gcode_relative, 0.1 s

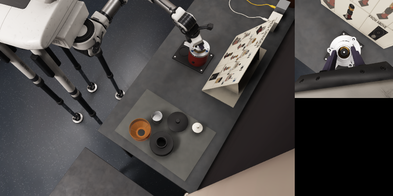R 739 260 165, 32 21 -92, 57 -82 0, 41. Base. Camera 834 -534 1324, -20 33 -92, 94 34 -8

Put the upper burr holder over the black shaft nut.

G91 G1 X0.0 Y0.0 Z0.0 A0.0 B0.0 C0.0 S52.4
